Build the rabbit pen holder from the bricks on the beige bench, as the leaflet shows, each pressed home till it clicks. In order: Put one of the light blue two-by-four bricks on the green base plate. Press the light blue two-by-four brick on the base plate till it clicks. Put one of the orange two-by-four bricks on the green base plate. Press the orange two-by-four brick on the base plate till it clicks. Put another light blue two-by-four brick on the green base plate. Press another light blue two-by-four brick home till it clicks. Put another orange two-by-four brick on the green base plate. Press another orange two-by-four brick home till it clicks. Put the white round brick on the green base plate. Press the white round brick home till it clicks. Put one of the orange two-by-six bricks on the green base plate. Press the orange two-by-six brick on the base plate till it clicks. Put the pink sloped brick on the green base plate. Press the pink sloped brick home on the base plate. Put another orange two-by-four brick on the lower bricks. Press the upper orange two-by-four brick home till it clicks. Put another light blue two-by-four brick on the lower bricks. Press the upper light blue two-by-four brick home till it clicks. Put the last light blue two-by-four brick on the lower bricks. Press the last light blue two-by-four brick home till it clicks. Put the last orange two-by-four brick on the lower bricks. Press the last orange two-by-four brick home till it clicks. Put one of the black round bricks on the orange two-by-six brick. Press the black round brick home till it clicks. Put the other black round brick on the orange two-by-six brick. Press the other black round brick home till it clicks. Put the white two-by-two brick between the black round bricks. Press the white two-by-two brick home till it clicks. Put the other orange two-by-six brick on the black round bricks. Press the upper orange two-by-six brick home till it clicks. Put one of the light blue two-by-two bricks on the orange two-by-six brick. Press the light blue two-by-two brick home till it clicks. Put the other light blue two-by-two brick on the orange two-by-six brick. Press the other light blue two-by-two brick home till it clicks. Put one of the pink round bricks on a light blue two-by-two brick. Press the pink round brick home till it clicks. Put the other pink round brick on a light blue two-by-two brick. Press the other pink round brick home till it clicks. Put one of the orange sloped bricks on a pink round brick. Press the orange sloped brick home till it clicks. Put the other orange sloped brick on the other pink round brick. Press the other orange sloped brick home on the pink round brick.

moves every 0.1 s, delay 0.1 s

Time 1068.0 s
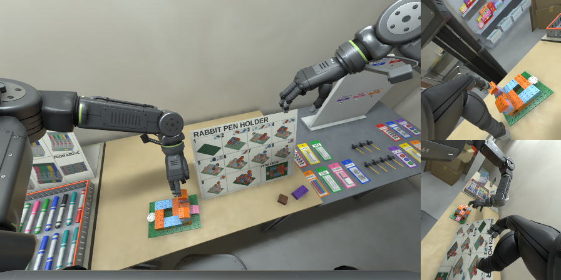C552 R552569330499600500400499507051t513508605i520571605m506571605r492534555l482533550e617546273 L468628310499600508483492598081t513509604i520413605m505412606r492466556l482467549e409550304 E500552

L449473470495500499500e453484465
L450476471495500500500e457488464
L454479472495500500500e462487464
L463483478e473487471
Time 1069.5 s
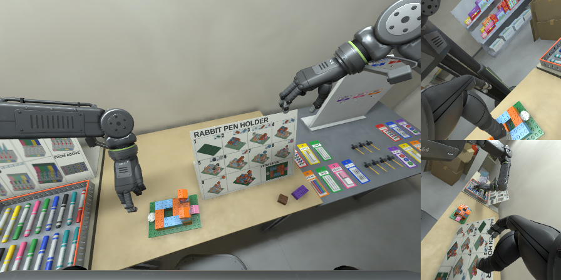C552 R552570330500600500400500507051t513508605i520571605m506571605r492534555l482533550e617546273 L444616296500600500483500598081t513510603i520411604m505410606r492466556l482467549e387539284 E500552

done
